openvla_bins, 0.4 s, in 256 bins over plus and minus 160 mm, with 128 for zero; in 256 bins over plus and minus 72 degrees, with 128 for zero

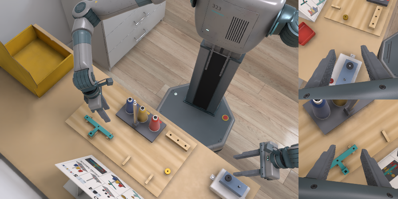R -194 64 1344, 22 55 80, 14 80 -59, 58. L 349 262 1163, -59 30 75, 14 -88 46, 58. Camera 1403, 2 -46 -89

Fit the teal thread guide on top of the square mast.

99 146 132 129 106 109 116 128 128 128 128 128 128 116
